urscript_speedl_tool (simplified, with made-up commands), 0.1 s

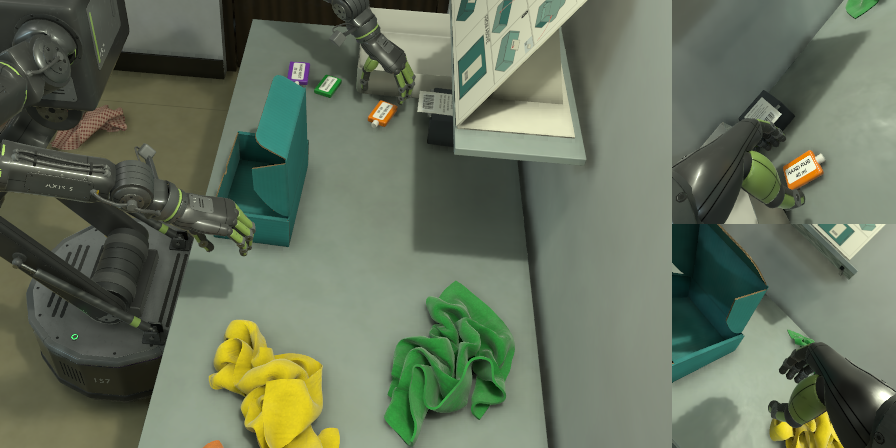R -150 1068 929, 17 99 4, 97 -17 19, 42, tips 15 18 124, 21 75 125, 4 75 125, -12 76 122, -28 77 109. L 160 1153 1474, 0 100 0, -90 0 44, 77, tips 15 -1 124, 21 -93 125, 4 -93 126, -12 -93 121, -27 -94 107. Base. Camera 2028, 3 74 68, 100 -4 0

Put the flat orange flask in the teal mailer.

right: speedl(in_tool([0.000, 0.000, 0.000, 0.00, 0.00, 0.00]), a=5)
right: rq_move(146)
right: set_thumb([0.000, 0.000, 0.000])
right: set_index([0.000, 0.000, 0.000])
right: set_middle([0.000, 0.000, 0.000])
right: set_ring([0.000, 0.000, 0.000])
right: set_little([0.000, 0.000, 0.000])
left: speedl(in_tool([0.001, -0.005, 0.149, 0.00, 0.00, 0.00]), a=5)
left: rq_move(56)
left: set_thumb([-0.006, -0.014, 0.003])
left: set_index([0.004, 0.015, 0.005])
left: set_middle([0.000, 0.012, 0.000])
left: set_ring([0.000, 0.000, 0.000])
left: set_little([0.000, 0.000, 0.000])
set_base([0.000, 0.000, 0.00])
